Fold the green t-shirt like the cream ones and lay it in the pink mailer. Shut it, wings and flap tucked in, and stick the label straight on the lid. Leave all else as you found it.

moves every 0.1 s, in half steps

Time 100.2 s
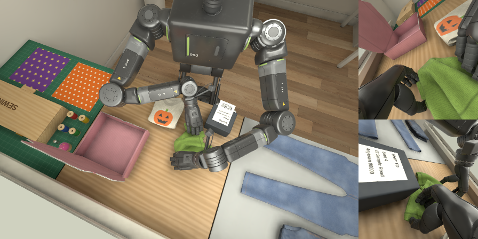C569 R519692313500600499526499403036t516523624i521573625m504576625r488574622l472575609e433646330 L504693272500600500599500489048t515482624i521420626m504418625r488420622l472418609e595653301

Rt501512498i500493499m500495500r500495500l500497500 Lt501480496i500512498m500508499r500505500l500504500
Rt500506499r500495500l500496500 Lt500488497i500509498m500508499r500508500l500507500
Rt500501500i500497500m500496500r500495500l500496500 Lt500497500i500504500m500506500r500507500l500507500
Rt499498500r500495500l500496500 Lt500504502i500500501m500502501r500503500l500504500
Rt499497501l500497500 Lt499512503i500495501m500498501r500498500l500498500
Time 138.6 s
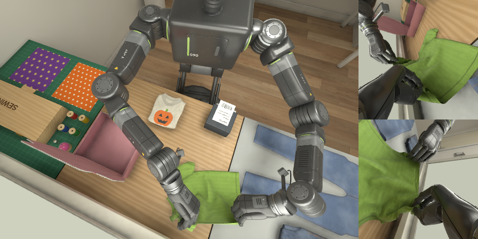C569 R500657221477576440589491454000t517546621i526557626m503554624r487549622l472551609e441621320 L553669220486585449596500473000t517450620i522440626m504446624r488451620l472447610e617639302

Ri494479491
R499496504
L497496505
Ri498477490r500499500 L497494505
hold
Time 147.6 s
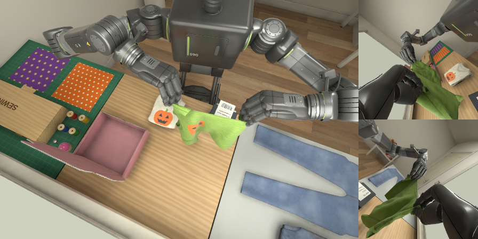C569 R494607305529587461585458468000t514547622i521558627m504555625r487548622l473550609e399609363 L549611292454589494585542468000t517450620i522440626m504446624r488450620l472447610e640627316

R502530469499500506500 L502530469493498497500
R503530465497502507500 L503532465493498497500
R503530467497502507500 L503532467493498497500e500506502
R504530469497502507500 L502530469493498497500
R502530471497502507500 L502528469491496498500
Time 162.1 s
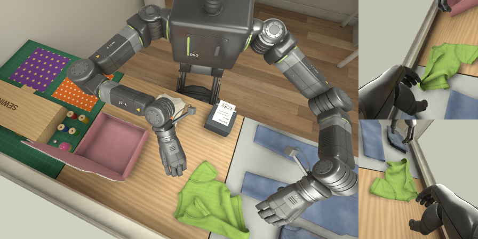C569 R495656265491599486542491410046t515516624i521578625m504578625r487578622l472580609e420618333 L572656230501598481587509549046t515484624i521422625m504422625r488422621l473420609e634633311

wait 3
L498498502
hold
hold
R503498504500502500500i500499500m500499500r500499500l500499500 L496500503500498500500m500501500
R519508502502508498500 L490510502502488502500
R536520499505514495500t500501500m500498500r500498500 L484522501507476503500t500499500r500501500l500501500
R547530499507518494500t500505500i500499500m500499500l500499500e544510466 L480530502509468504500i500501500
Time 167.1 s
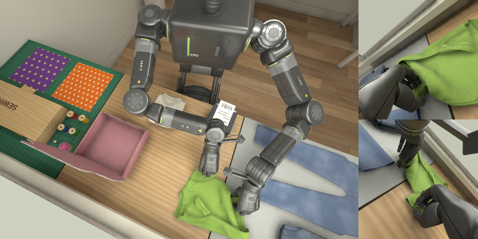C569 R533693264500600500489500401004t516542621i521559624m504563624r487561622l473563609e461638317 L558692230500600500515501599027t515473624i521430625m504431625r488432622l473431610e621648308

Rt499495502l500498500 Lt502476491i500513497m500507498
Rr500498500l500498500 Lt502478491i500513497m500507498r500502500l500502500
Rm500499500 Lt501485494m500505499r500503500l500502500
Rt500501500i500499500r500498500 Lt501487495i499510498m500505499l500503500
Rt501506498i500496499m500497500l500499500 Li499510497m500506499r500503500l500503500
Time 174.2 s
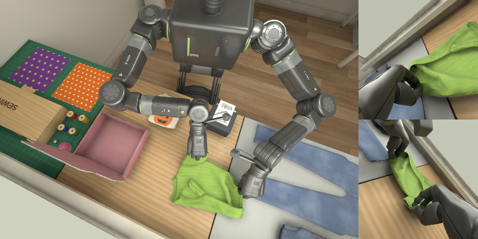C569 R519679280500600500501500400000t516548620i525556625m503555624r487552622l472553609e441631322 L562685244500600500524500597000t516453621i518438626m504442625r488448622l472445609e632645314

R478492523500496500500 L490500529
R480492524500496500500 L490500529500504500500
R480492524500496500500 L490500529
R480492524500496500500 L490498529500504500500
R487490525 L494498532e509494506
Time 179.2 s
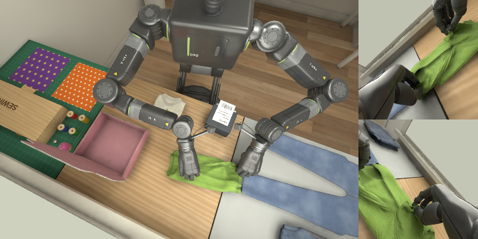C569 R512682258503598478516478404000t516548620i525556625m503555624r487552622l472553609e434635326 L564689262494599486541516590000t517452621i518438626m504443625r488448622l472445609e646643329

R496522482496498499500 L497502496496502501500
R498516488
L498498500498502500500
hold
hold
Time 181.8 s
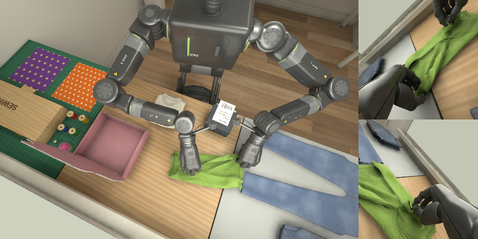C569 R513683263503598480515479403000t516549620i525556625m503555624r487552622l472553609e434635326 L567691274500600500533500594019t515471624i521437625m504437625r488437621l472435610e648643330

R497512495 Lt500503500i500494500m500495500r500494500l500494500
R497512495 Lt500501500i500498500m500498500r500497500l500498500
R499508496 L501488506t500504500i500495500m500496500r500495500l500495500e502486498
L502476510500498500500t500502500i500498500m500498500r500499500l500498500
R498498502 L502468512t500504500i500496500m500496500r500497500l500496500
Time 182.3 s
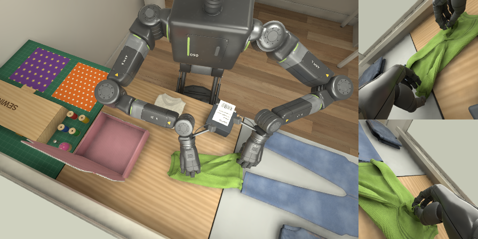C569 R513685261503598480515479403000t516549620i525556625m503555624r487552622l472553609e434637326 L568689274500600500533500594026t515474624i521432625m504432625r488432621l472430610e648640330

L502466512500496500500t500502500i500499500m500498500l500498500
L504466511500496500500t500503500i500497500m500497500r500496500l500497500
L502468512500496500500
L502478508
hold
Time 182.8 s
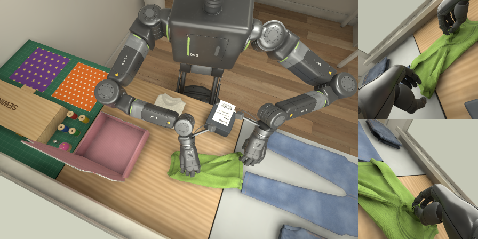C569 R513685262503598480515479403000t516549620i525556625m503555624r487552622l472553609e434637326 L569682276500600500530500595033t514477624i521429625m504429625r488428622l472426610e649638330

hold
L498498502
hold
L495500505500496498500t501497500r500502500l500501500
L489504506499488496500t501493499i500502500m500501500
L483510508499482494500t500498500i500503500m500503500r500504500l500503500
L481512508498480492500t500495499m500502500
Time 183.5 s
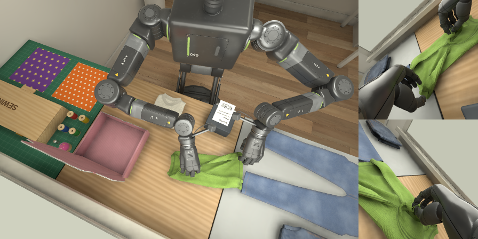C569 R513685262503598480515479403000t516549620i525556625m503555624r487552622l472553609e434637326 L568683277501600500525500597029t515473624i521430625m504429625r488429622l472427610e647640328

L481514508498480492500t500501500i500501500r500501500l500501500
L481514508498480492500t500499500i500501500m500501500r500502500l500502500
L485514507499484494500t501492498i500505499m500503499
L491514506499490496500t500501500i499500500m501500500r500503500l500503500
L497514505t500494499i500503500m500502500r500504500l500505500
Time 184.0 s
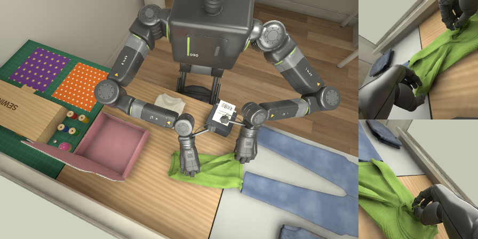C569 R513685262503598480515479403000t516549620i525556625m503555624r487552622l472553609e434637326 L564687278507600499510500600020t516468623i521434625m504433625r488433621l472431610e640647323

L498512502t499505502i500499501m500501501r499500500l500500499
L498512502t500499500i500501500m500501500r500503500l500503500
L498512500t500504501i500499500r500498500l500498500
L498514500
L500514502
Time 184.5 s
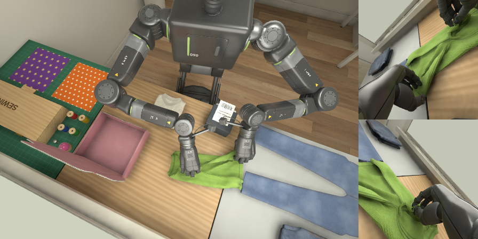C569 R513685262503598480515479403000t516549620i525556625m503555624r487552622l472553609e434637326 L564691278507600499509500600022t515471624i521434625m504433625r488435622l473433609e639649323

L500510502
L498504502
hold
hold
L499494506
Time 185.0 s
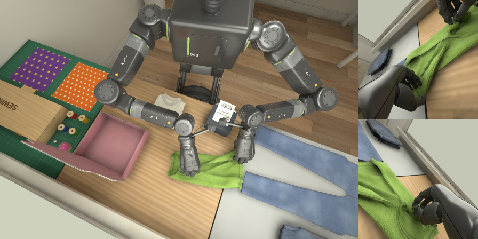C569 R513685262503598480515479403000t516549620i525556625m503555624r487552622l472553609e434637326 L564692278507600499509501600023t515472624i521434625m504433625r488433622l473432609e639649324

L498486511t500501500r500499500l500499500
L499484515
L499488516t500502500i500499500m500499500r500499500l500499500
L499494516t500501500
L499498516
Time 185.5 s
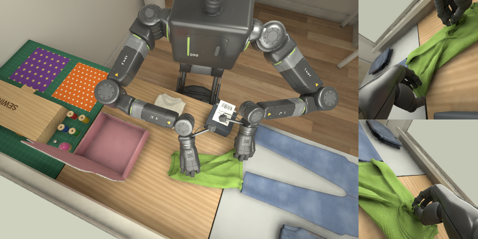C569 R513685262503598480515479403000t516549620i525556625m503555624r487552622l472553609e434637326 L564690281507600499509500600026t515474624i521433625m504433625r488432622l473431609e640649324

L498502511
L499508506
L498510502
L498510502
L498506502
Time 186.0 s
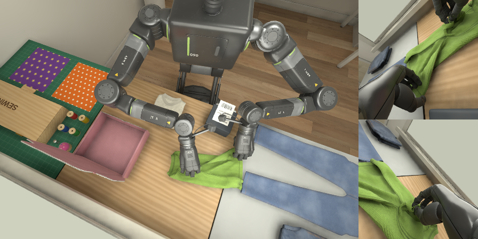C569 R513685262503598480515479403000t516549620i525556625m503555624r487552622l472553609e434637326 L564692282507600499509500600026t515473624i521433625m504432625r488432622l473431609e640650325

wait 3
L498502502t500498500i500501500m500502500r500502500l500501500
Lt500496499m500501500r500505500l500505500
Lt501491498i500503500m500502500
Lt500499500i500499500m500499500r500501500l500502500
Lt500496499i500502500m500501500r500502500l500502500
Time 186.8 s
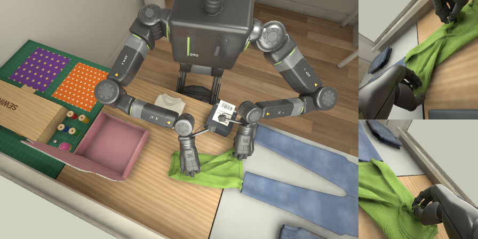C569 R513685262503598480515479403000t516549620i525556625m503555624r487552622l472553609e434637326 L564692282507600499509501600018t515468623i521434625m504434625r488437622l473435609e640650325

Lt499503501i500501500m500502500r500499500l500499500
Lt500499500i500501500m500501500r500502500l500501500
Lt501491498i500505499m500503499l500501500
Lt500502500i500500501m500499500r500499500l500499500
Lt500497499i500502500m500501500r500502500l500502500
Lt500493498i500504499m500503500
Lt502483494i500508497m500505498
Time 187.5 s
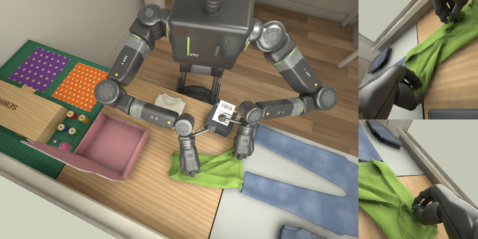C569 R513685262503598480515479403000t516549620i525556625m503555624r487552622l472553609e434637326 L564693282507600499509501600012t515464622i521437625m504437625r488439622l473437609e640650325

Lt503479491i500511496m500507498
Lt502481491i500511496m500506498r500502500l500502500
Lt502485493i500510497m500505499
Lt502485493i499511496m500504499r500502500l500502500
Lt503485493i499513496m500504499r500502500l500502500
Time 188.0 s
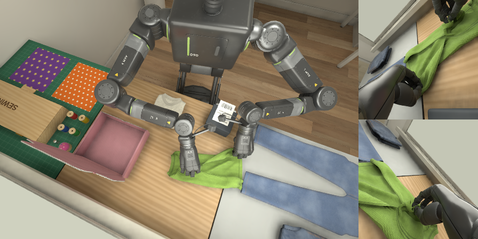C569 R513685262503598480515479403000t516549620i525556625m503555624r487552622l472553609e434637326 L564693282507600499509500600000t516449618i521442623m504444622r488441622l473439609e640650325

Lt503485492i499514495m500505499r500503500l500503500
Lt503485492i499515495r500503500l500503500
Lt503483491i499516494m501505498r500503500l500503500
Lm501504499l500503500
Lt504483491i499517494r500502500
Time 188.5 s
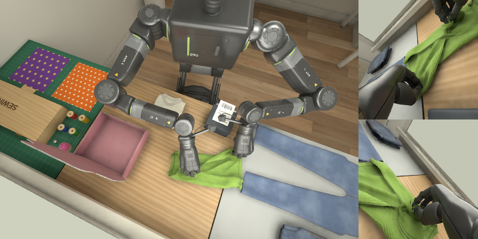C569 R513685262503598480515479403000t516549620i525556625m503555624r487552622l472553609e434637326 L564693282507600499509500600000t515447618i521443624m505448622r488445622l473443609e640650325

Lt504483490i499517493m500504498
Lt504482490m500505498r500502500l500501500
Li500518492l500501500
hold
Lt504481489r500501500l500501500
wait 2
L500492502
L500484502
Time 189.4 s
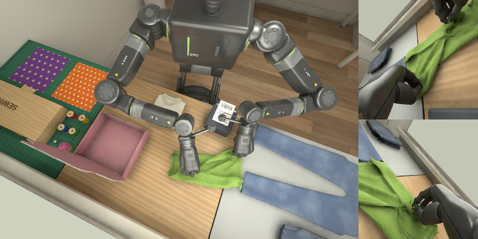C569 R513685262503598480515479403000t516549620i525556625m503555624r487552622l472553609e434637326 L564692282507600499509500600000t515447619i520442625m505449623r488448622l473446609e640650325

L500476502i500519492
L498476502
L498482502m500505498
Lt499512506i501501501m499498503r500502500l500503500
Lt499509506i501504501m500501503r500505500l500505500
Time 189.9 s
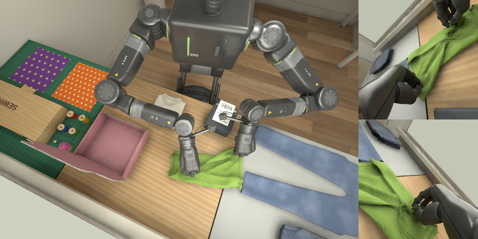C569 R513685262503598480515479403000t516549620i525556625m503555624r487552622l472553609e434637326 L564689282507600499509500600000t515450621i521442626m504448624r487449622l473447610e640649324

Lt500508505i500505500m500501502r500501500l500501500
Lt500504502i500507499m500501500
R501492506 L500496500498502502500t500503500m500499499r500497500l500497500
R503480516500498500500 L502492500497506505500t500504500i500502499m500497499r500496500l499496500
R505470524502498500500 L504490501497510505500t500506500i499499499m500495500r500494500l500495500
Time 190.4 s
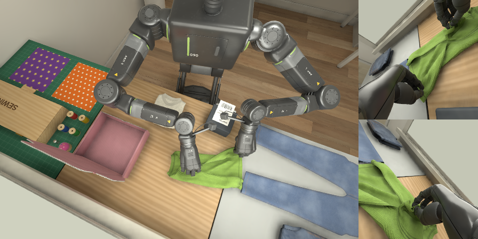C569 R514683263503598480516479403000t516549620i525556625m503555624r487552622l472553609e434636326 L564688282505600498512501599000t515458624i521446626m504447625r488448622l473446609e641648325

R503468526502498502500 L505490503495510505500t500507500i500496499m500494500r500493500l499493500
R505468525502498502500 L503490504495510505500i500496500l500495500
R505468525502496502500 L502490502495510505500t500505500i500495500m500495500r500495500l500495500
R505468525 L502488500497510505500t500505500i500495500m500496500r500496500l500495500
R505468525504498499500e495478497 L504488499495512507500m500496500r500496500
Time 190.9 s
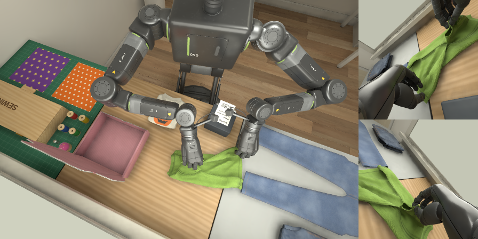C569 R515676269503598482518481403000t516549620i525556625m503555624r487552622l472553609e433633326 L565686282501600494520505598012t515467624i521440625m504440625r488439622l473437609e646644329

R506470527504498499500 L504490501495510505500t500504500i500496500m500496500r500496500l500496500
R508474531506496501500 L504492501495510503500t500503500i500497500r500497500l500497500
R509480535507496503500 L500492502496510503500t500504500i500496500m500496500r500496500l500496500
R509480535509498502500 L500492500496510503500
R509480535508498500500 L502492500494508501500t500504500i500496500m500496500r500496500l500496500
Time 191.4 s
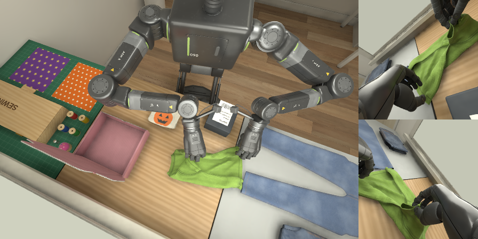C569 R517670277502599487520487403000t516549620i525556625m503555624r487552622l472553609e433628325 L566684281497600491528510595022t515472624i521435625m504434625r487434622l473432609e650641332

R511480534508498500500 L502492500494508501500
R511480534507496503500 L502492500494508501500t500504500i500496500m500496500r500496500l500496500
R511478534507496503500 L502492502496510501500
R508482527506498501500 L500492502496508501500
R503490516
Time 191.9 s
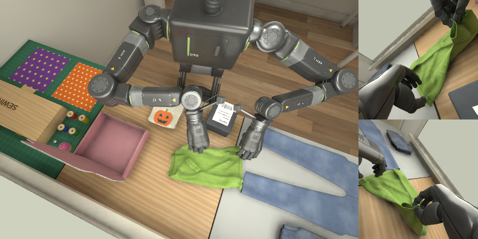C569 R520666284502600493522493403000t516549620i525556625m503555624r487552622l472553609e435626324 L566683281495599487535514593031t515476624i521430625m504430625r487429622l473427609e652638335

hold
L498498500
hold
R498498502
hold
L496504503502494500500t500501500
L493514504506486499500e484516483
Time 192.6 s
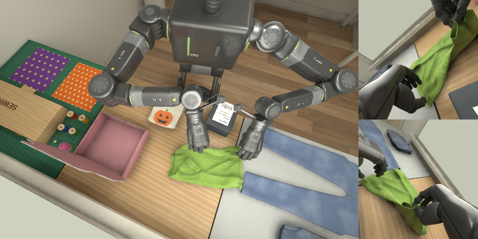C569 R520666284502600493522493403000t516549620i525556625m503555624r487552622l472553609e435626324 L566683281495599487534514593031t515476624i521430625m504430625r487429622l473427609e652638335

L489522504508478498500i500499500m500499500r500499500l500499500e472528473
L487524505509474496500t500501500e467534468
L489524506507478496500
L495520503
L498516502
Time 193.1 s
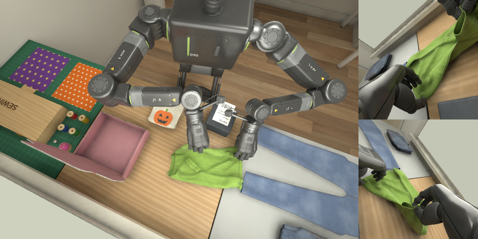C569 R520666284502600493522493403000t516549620i525556625m503555624r487552622l472553609e435626324 L564689282499600493518507598033t515477624i521429625m504429625r487429622l473427609e646645329

L500512502
L498512502
L498512502
L498510502
hold
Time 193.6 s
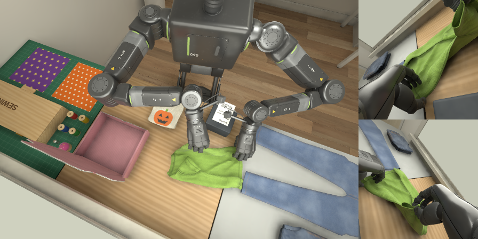C569 R520666284502600493522493403000t516549620i525556625m503555624r487552622l472553609e435626324 L564692282499600493518507598033t515477624i521429625m504429625r487428622l473427609e646646330

hold
L500504502
Lt501499500i500502500m500502500r500502500l500502500
Lt501494500i500503500m500501500r500505500l500505500
L498504500498500500500t501486497i499507498m500503499
L498504500496500501500t502476493i499511497m500506498r500504500l500504500
